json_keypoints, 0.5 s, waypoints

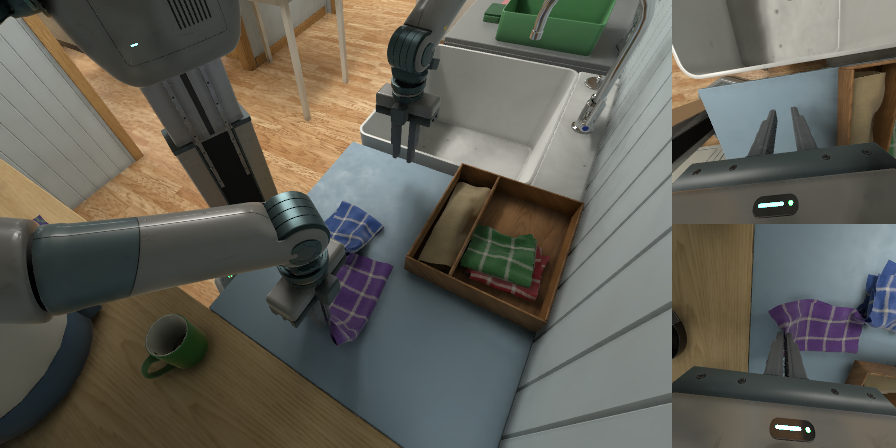R 572 -31 95, 2 -3 -100, -39 92 -4, 4. L 336 359 81, 1 0 -100, 92 39 0, 27. Base. Camera 802 -78 669, -54 25 -81, 55 83 -11
{"right": {"points": [569.8, -27.3, 215.1, 576.9, -42.2, 95.7, 567.6, -20.3, 94.8]}, "left": {"points": [335.8, 358.7, 201.0, 358.0, 367.7, 81.1, 314.9, 349.6, 80.9]}, "base": [0.0, 0.0, 0.000]}

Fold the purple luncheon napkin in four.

{"right": {"points": [532.0, 53.4, 232.7, 547.3, 17.2, 118.9, 539.0, 34.7, 114.0]}, "left": {"points": [336.1, 358.5, 200.8, 357.7, 368.1, 80.9, 314.5, 350.1, 80.8]}, "base": [0.0, 0.0, -0.001]}
